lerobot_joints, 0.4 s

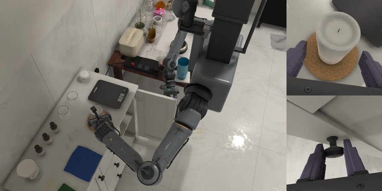R joints 58 45 -123 102 -20 19 -124, 195 -93 192, -39 70 -60, 86 4 -51, 34. L joints 27 68 -33 108 -49 -1 -117, 530 286 434, 49 -55 -68, -75 -66 0, 94. Torso joints 305. Base. Camera -2 942 1784, 21 -53 -82, -94 -35 -1
{"right_j1.pos": 58.0, "right_j2.pos": 45.1, "right_j3.pos": -123.5, "right_j4.pos": 102.2, "right_j5.pos": -20.4, "right_j6.pos": 18.6, "right_j7.pos": -123.6, "right_grip.pos": 36, "left_j1.pos": 27.1, "left_j2.pos": 67.7, "left_j3.pos": -32.6, "left_j4.pos": 107.8, "left_j5.pos": -49.2, "left_j6.pos": -0.7, "left_j7.pos": -117.4, "left_grip.pos": 100, "t1.pos": 305.0, "forward.pos": 0.0, "left.pos": 0.0, "turn_left.pos": 0.0}

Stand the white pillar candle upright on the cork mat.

{"right_j1.pos": 51.8, "right_j2.pos": 44.6, "right_j3.pos": -119.3, "right_j4.pos": 105.1, "right_j5.pos": -13.4, "right_j6.pos": 9.2, "right_j7.pos": -117.0, "right_grip.pos": 1, "left_j1.pos": 16.3, "left_j2.pos": 86.4, "left_j3.pos": -26.9, "left_j4.pos": 115.1, "left_j5.pos": -38.5, "left_j6.pos": 10.8, "left_j7.pos": -111.5, "left_grip.pos": 100, "t1.pos": 304.9, "forward.pos": 0.0, "left.pos": 0.0, "turn_left.pos": 0.0}
